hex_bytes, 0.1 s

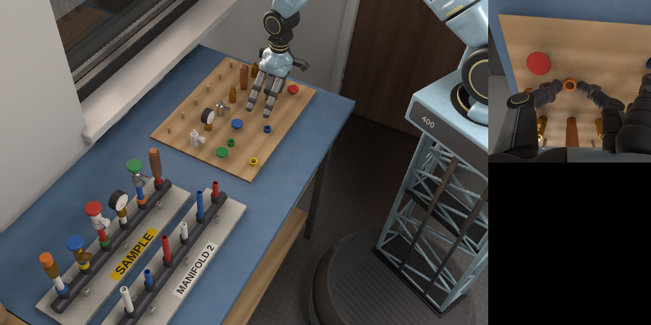R 131 1121 1288, 0 100 -1, -49 -1 -87, 25, tips 0 -25 176, 30 125 157, 0 23 178, -30 125 157. Base. Camera 1154, 2 75 66, 100 -2 0

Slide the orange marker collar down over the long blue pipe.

800800800800800800F4A8008128008008008008007F27FF800800800800800800
